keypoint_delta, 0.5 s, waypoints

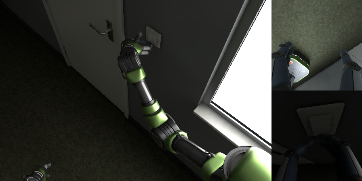R 46 881 795, 56 51 65, 74 4 -67, 13, tips 0 -15 146, 12 15 146, -12 15 146. L -462 1329 272, -4 100 4, 1 -4 100, 126, tips 0 75 145, 12 -74 147, -12 -74 147. Camera 2047, 0 85 52, 100 0 0

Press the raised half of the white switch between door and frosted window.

R507499509497499503504499497t500500500i500500500m500500500 L499500499
